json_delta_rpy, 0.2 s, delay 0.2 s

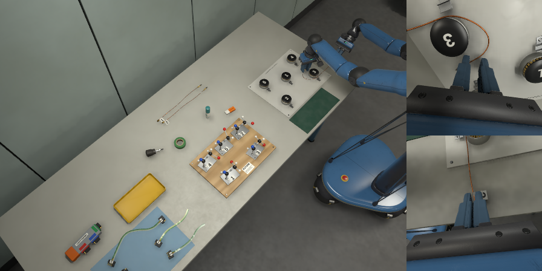R 563 -120 25, -1 73 -68, 100 1 0, 7. L 640 64 33, 0 0 -100, 46 89 0, 19. Base. Camera 112 1359 1608, 35 -32 -88, -70 -71 -3

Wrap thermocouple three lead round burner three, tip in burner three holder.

{"right": {"grip": 0.00}, "left": {"position": {"x": 0.1, "y": 1.0, "z": 0.1}, "rotation": {"roll": 0.0, "pitch": 0.0, "yaw": 22.0}}}
